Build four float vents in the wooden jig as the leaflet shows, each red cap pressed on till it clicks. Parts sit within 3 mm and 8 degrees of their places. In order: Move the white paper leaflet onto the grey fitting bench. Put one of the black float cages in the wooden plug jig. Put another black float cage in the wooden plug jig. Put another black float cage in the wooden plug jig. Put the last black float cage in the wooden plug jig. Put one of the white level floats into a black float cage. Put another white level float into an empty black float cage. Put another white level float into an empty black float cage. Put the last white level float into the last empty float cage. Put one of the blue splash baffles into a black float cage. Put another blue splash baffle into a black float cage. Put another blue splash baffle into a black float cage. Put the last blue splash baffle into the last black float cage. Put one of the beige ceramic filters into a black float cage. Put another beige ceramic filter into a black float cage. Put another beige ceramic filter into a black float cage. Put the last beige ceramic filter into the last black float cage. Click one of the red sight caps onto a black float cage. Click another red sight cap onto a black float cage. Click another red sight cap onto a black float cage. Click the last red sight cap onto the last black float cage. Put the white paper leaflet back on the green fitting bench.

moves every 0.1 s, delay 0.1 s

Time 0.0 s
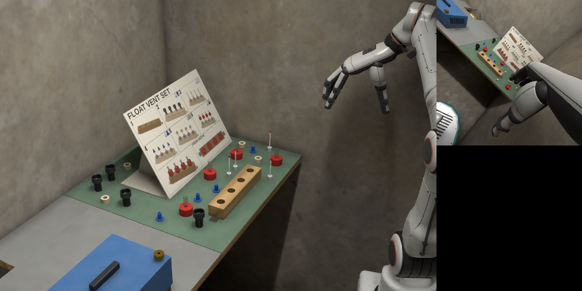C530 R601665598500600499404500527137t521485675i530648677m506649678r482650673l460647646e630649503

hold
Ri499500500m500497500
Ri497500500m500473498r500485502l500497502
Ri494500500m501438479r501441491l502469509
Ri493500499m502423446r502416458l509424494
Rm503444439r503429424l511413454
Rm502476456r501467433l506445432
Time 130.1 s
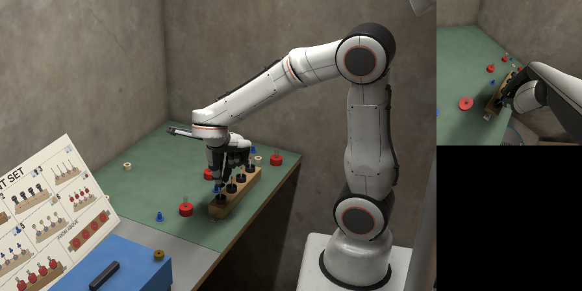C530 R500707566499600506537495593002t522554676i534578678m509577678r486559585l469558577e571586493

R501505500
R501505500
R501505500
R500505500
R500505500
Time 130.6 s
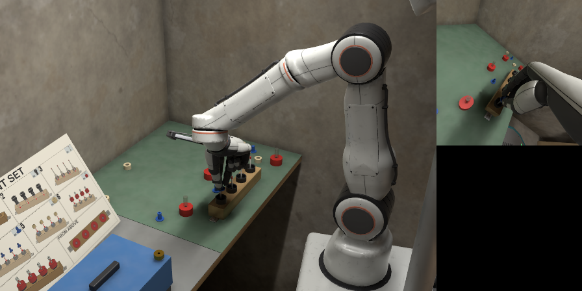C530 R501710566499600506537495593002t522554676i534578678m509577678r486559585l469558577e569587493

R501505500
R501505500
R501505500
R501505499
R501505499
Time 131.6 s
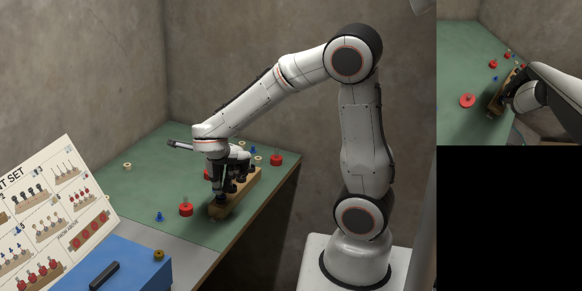C530 R501716566499600506537495593002t522554676i534578678m509577678r486559585l469558577e565587495

R500504500
R500504500
R500505500t501502500i500499500m500499500
R501505500t499500500i500499500m500499500
R501503500t500499500i500501500m500501500
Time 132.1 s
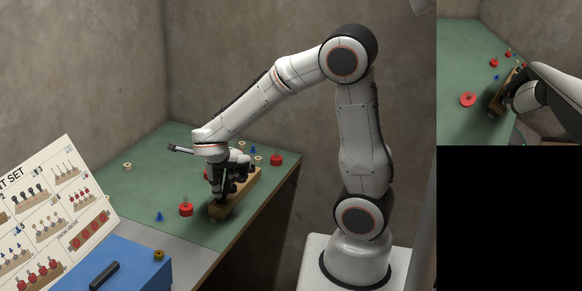C530 R501719566499600506537495593002t522554677i534578679m509577678r486559585l469558577e564588496

R501501500t500498500i500502500m500502500
Rt500498500i500503500m500503500
Rt500497500i500503500m500504500
Rt500495500i500506500m500507500r500500503l500499502
Rr500499506
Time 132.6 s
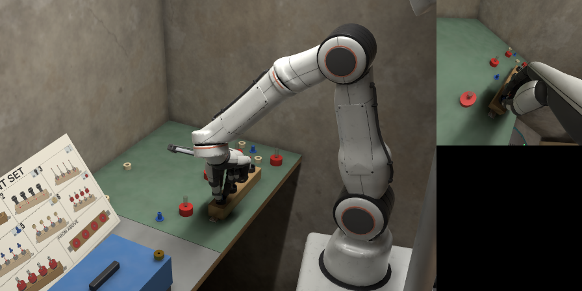C530 R501719566499600506537495593009t521551677i534581678m509581678r486559585l469558577e563588496

Rr500499507l500500502
Rr500498504l500500502
R501494500r500500503l501500502
R501484500l501500502
R498475499l500500502
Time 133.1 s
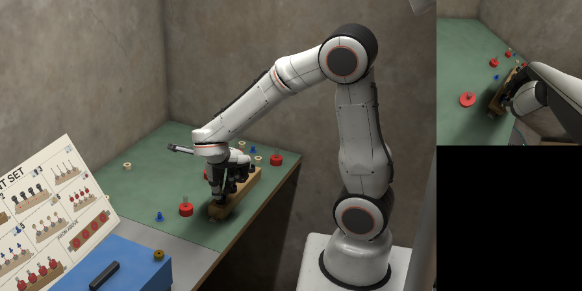C530 R501716566499600506537495593017t521547677i534586679m509586678r486557593l469557581e565587495

R494473499l500500502
R483478497l500500502
R467488494l501499502
R455497492499500499500
R448502491499500498500
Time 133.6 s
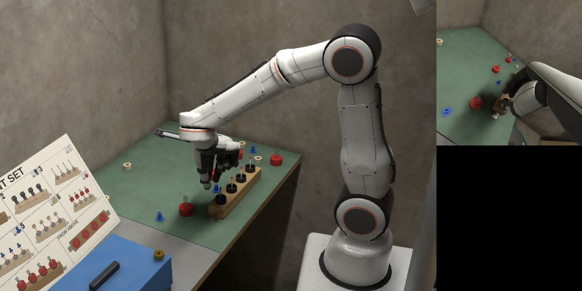C530 R488707564499600506537495593017t521547677i534586679m509586678r486557594l470556584e561588496

R447506490l500499501
R448510490499500500500
R451516491498499500500
R456523492
R468526495
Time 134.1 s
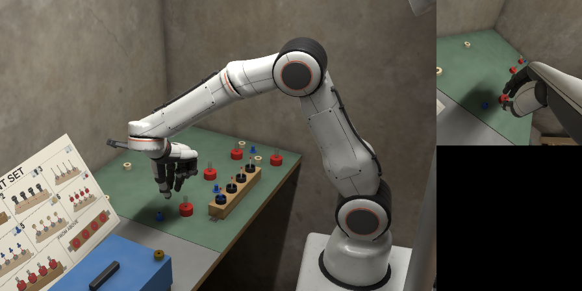C530 R460715559503600504537496593017t521547677i534586679m509586678r486557594l469555585e537598500

R483524497499500501500
R495517499
R500507501
hold
hold
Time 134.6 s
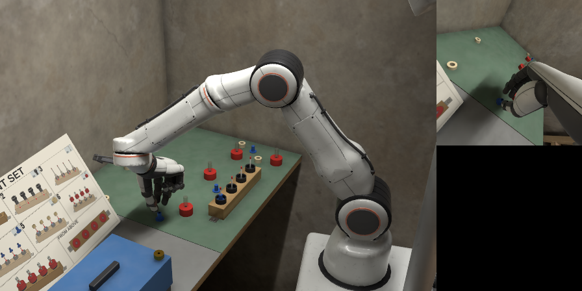C530 R455722558502600503537497593017t521547677i534586679m509586678r486557594l469555585e530603501

hold
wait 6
R502499500
hold
hold
hold
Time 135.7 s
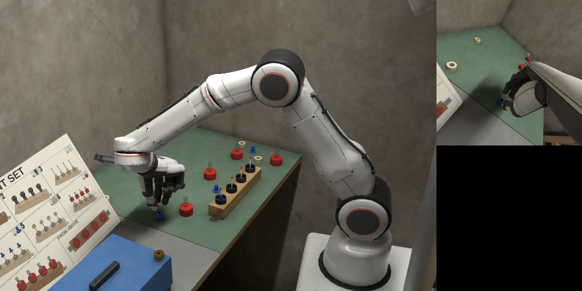C530 R455722558502600503537497593017t521547677i534586679m509586678r486557594l469555585e531602501

R501505500
R501511500
R502516500
R502516500t500503500i500496500m500497500
R501512500t500505500i500493500m500495500
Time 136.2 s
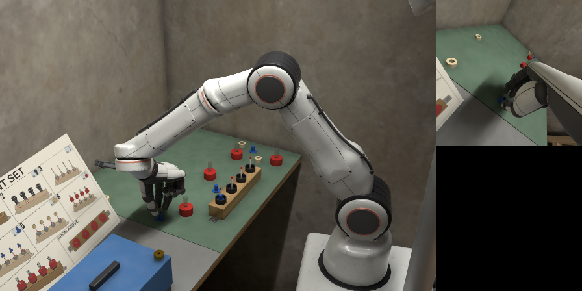C530 R456729558502600503537497593016t521548677i534585679m509585678r486557594l469555585e528604502

R501508500t500505500m500495500
R501503500t500505500i500493499m500495500
Rt500505500i500493499m500495500
R501499500t500505500m500495500
Rt500500499i499500500m500495500
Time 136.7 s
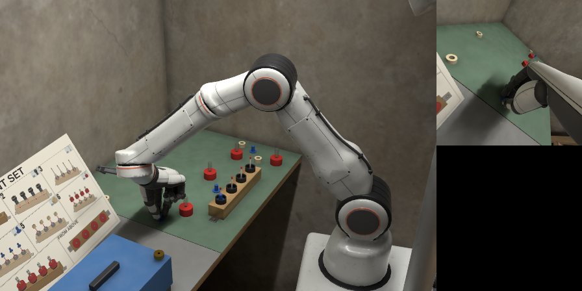C530 R456731558502600503537497593002t521554677i535576678m509578678r486557594l469555585e527605502

Rt500505498i499499499m499499499r500500499l501501499
Ri499498499r500500496l501501497
Rl501501496
Rt501504499r500500496l500500496
R501497500r500501496l500501497
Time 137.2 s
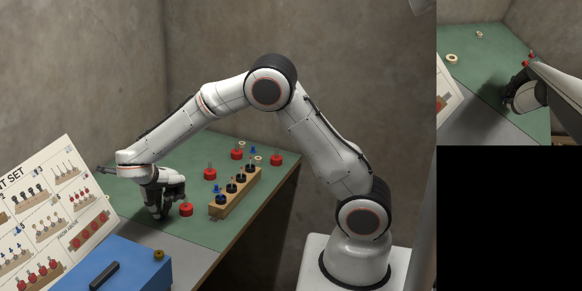C530 R456731558502600503537497593001t521555676i534576678m508578678r486557590l470556581e527605502

R501489500
R503479501
R509467503
R517460507
R526460511
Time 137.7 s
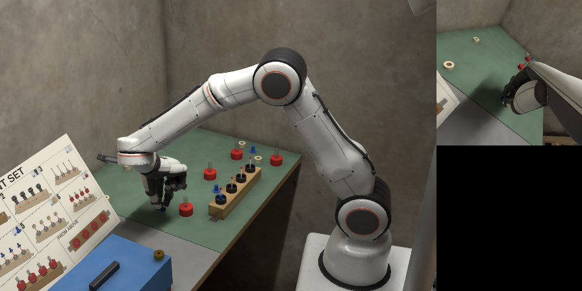C530 R459718560501600503537497593001t521555676i534576678m508577678r486558587l470557579e535599501

R534466514
R539473516i499497499r499500499l500500499
R543478518r499501498l500500498
R545483519
R547486519
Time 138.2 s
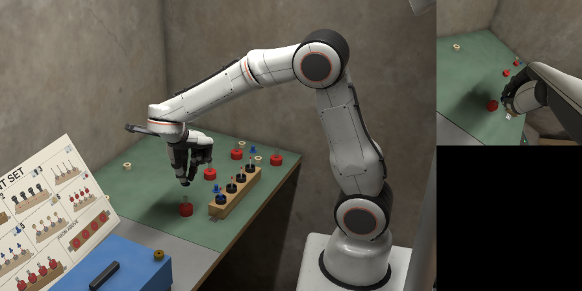C530 R480704569501600502537498593001t521555676i534576678m508577678r486559585l469557577e556590499

R546490519501500499500
R546494519
R545498519
R542501518
R530507512
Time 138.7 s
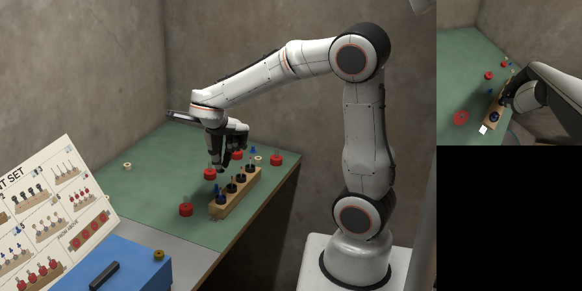C530 R503701578501600502536497593001t521555676i534576678m508577678r486559585l469557577e569587495

R517511507
R506508503
hold
hold
hold
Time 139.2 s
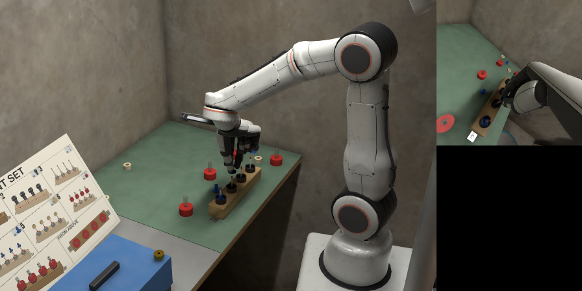C530 R509704581502600503537497593001t521555676i534576678m508577678r486559585l469557577e572586494

hold
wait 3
R501500499
R501502499502500501500
R501504499503500502500
R501505500503500501500
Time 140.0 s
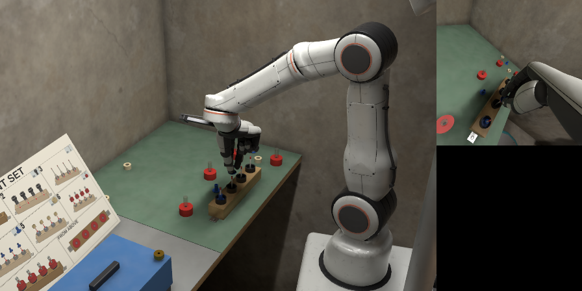C530 R509705580501600505537495593001t521555676i534576678m508577678r486559585l469557577e572586494

R500504500
R500505500
R501505500t500503499i499496499
R501505500
R500504500
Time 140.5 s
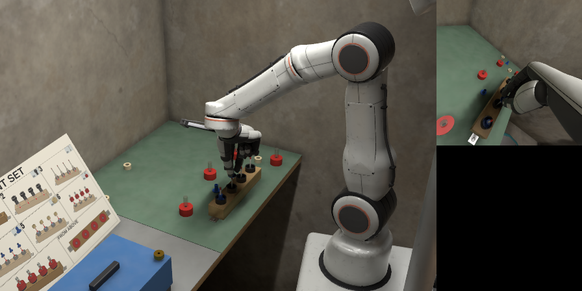C530 R509708581501600507537494593001t521554676i534576678m508577678r486559585l469557577e570586495

R500505500
R500505500
R501505500
R501505500
R501505499
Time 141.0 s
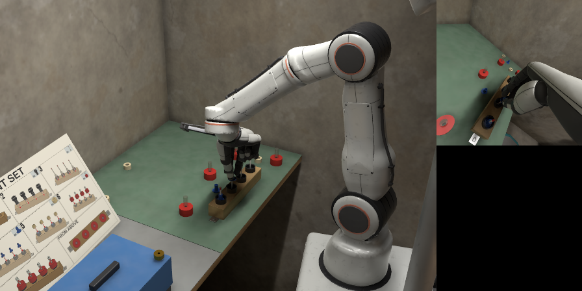C530 R509711581501600507537494593001t520554676i534575678m508577678r486559585l469557577e569587496

R500504499
R500504500
R500505500
R500505500
R500505500
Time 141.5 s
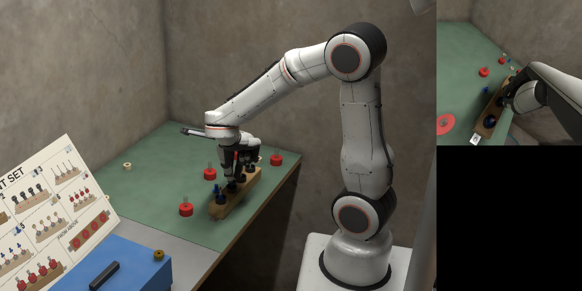C530 R509714581501600507537494593001t520554676i534575678m508577678r486559585l469557577e568587497

R501505500
R501505500
R501505500
R500505499
R500504499
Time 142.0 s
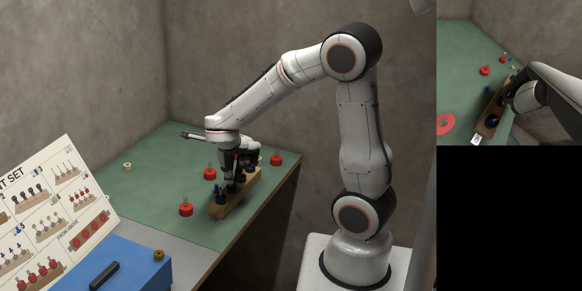C530 R509717581501600507537494593001t520554676i534575678m508577678r486559585l469557577e565588499

R500504500i499498499
R501505500t500501500i500499500
R501505500t500499500i500501500m500501500
Rt500498500i500501500m500502500
Rt500498500i500502500m500503500
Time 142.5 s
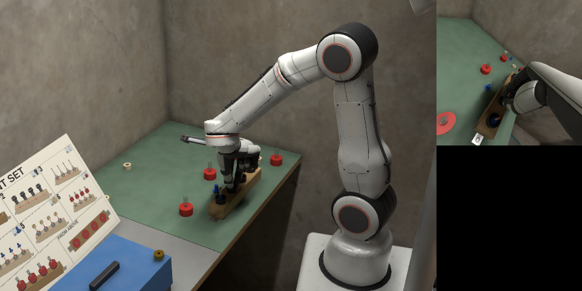C530 R509719581501600507537494593003t520553677i534576678m508578678r486559585l469557577e564588500

Rt500497500i500503500m500503500
Rt500495500i500507500m500506500r500500501l500500501
Rt501496500i500508500r500500503l500500502
Rl500500504
R500498500r500500503l501500502
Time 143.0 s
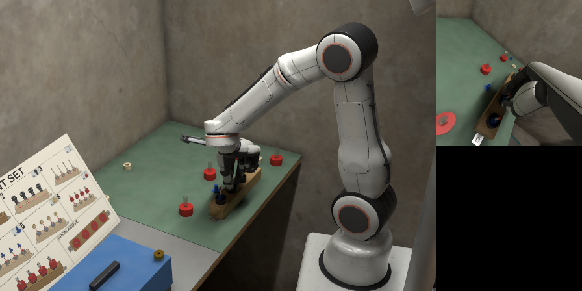C530 R509719581501600507537494593015t520548677i534584678m508585678r486559587l469557579e564588500

R500491500r500500503l501500502
R501483500r500500503l501500502
R500476500499499500500r500500503l500500502
R498475502499497499500l500500502
R493482509499494498500r500499502l500499502
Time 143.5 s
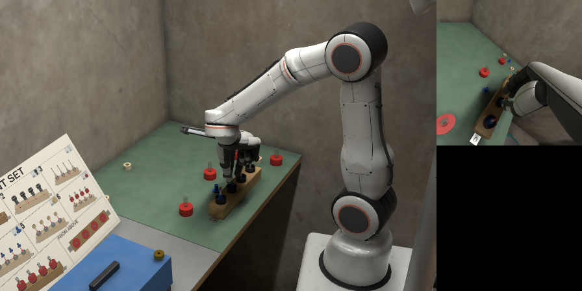C530 R509711581500600506536494593017t521548677i534586678m508585678r486559591l469557582e568587497

R487492516499491498500l501499501
R484500519499487497500l501499501
R484504519499485497500r500499501l501499501
R485510517499485497500
R487514515499485497500
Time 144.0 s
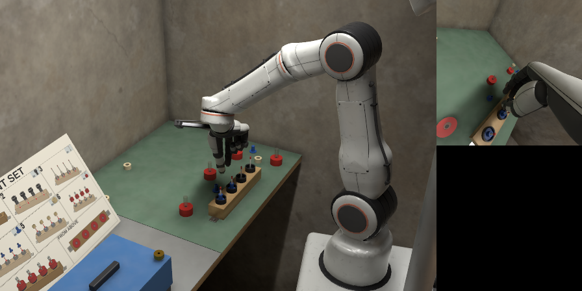C530 R501710590505600504515495599017t521548677i534586678m508585678r486557593l470555584e566588500

R489520512499485497500
R492523508500487498500
R496522504500491499500
R499518500501494499500
R500510499501497500500
